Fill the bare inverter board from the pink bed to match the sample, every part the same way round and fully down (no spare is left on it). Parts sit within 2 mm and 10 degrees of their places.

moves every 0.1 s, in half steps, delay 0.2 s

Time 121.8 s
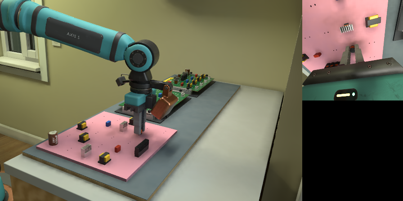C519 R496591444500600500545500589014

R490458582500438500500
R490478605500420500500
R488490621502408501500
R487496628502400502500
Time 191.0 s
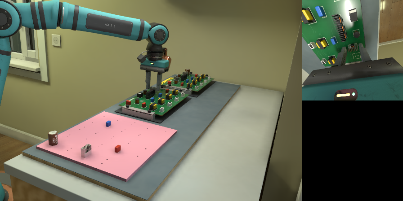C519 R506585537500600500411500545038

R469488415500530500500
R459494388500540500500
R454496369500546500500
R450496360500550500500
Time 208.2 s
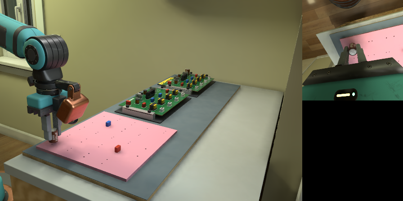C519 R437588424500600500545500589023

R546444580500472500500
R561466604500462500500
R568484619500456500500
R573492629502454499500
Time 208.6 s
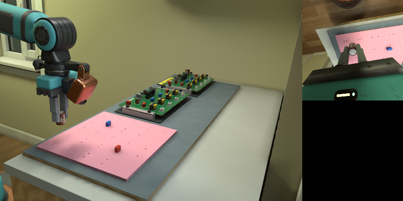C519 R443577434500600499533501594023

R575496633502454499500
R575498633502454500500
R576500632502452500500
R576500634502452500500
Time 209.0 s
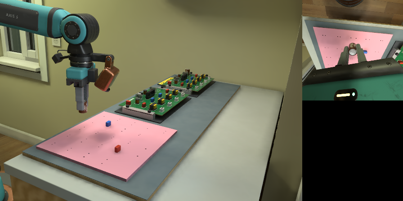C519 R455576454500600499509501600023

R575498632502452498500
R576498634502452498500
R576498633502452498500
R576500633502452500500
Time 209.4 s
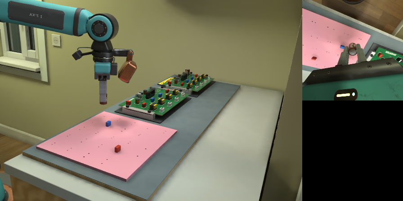C519 R466576472500600499486501599023

R575500632502452500500
R575500633502452501500
R575498632503452499500
R575498632503454499500
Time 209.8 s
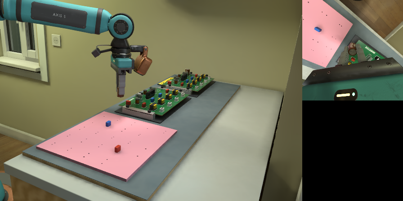C519 R479576495500600499458501591023

R576500631503454499500
R575500631502452501500
R575500631500452500500
R576498631501452498500
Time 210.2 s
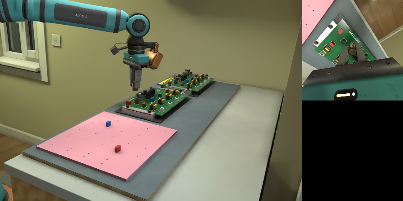C519 R491576516500600500436500577023

R574500628501454499500
R571500625501454499500
R563506609503460500500
R549516586502468499500
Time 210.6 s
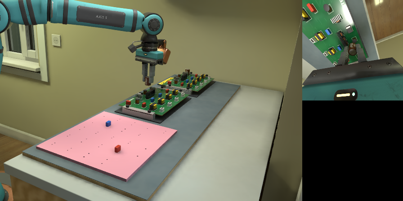C519 R502576534500600499420500561023

R532520558502480499500
R515520531500488500500
R505512513
hold
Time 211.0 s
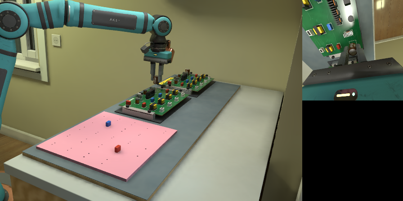C519 R510579547500600500411500546023

R500502500
hold
hold
hold
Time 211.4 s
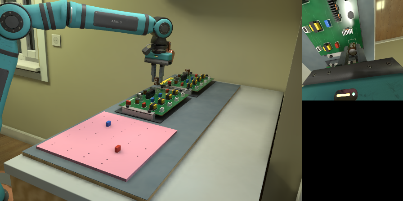C519 R510581548500600500411500545023

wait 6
R496496497
hold
hold
R496502497
R496508497
R496514497502502499500
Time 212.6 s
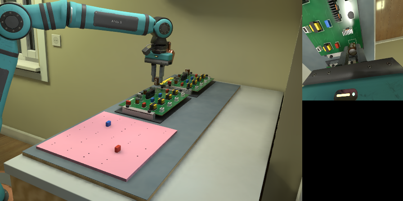C519 R510581548500600500411500545023

R496518497
R497518499
R497516499500500500500
R497512499
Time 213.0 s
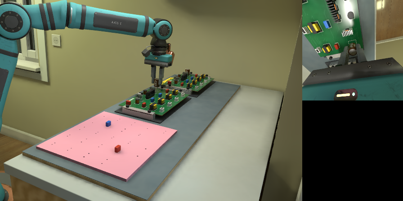C519 R510583548500600500411500545023

R497508499
R497508499
R497508499
hold
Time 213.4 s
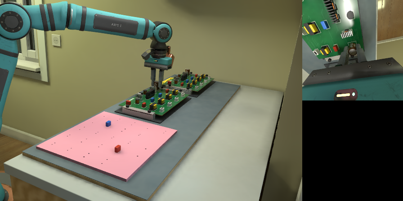C519 R510586548500600500411500546023

hold
R497500499
hold
hold
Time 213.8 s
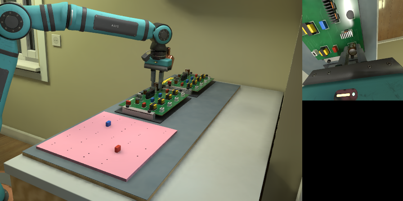C519 R510587548500600500411500545023

hold
R497498499500500500512
hold
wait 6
R496494497
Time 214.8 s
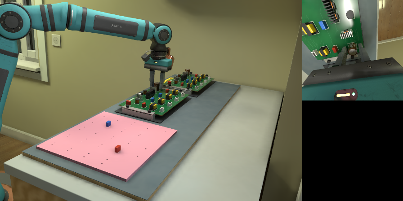C519 R510587548500600500411500545035

R496482497
R496466497
R498436496
R501410493
R507390478
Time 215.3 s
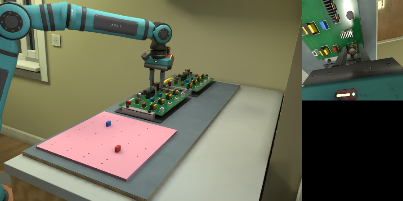C519 R510585548500600500411500545035

R514382461
R524380441
R529380425
R529380425
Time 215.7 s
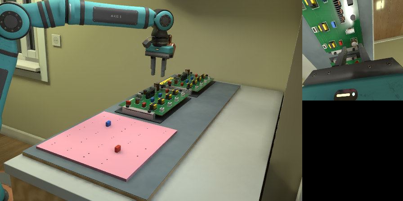C519 R511571545500600500411500545035

R523384435
R516400456
R507422474
R503452487
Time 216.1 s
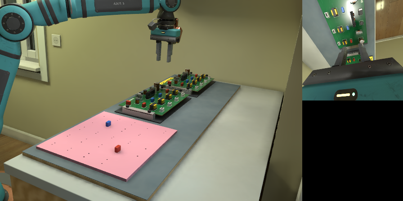C519 R516550534500600501411500545035

hold
R496488497
hold
hold
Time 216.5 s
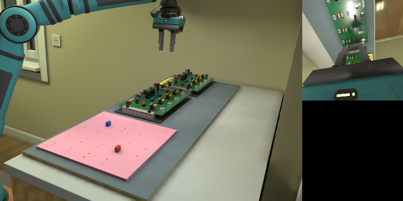C519 R517543531500600500411500545035

hold
hold
hold
hold
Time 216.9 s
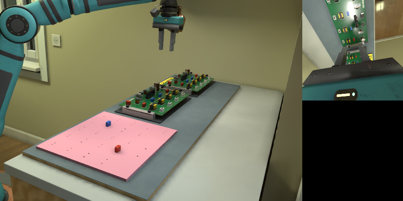C519 R517542531500600500411500545035

hold
hold
hold
hold
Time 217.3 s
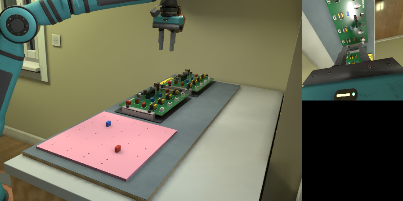C519 R517542531500600500411500545035

done
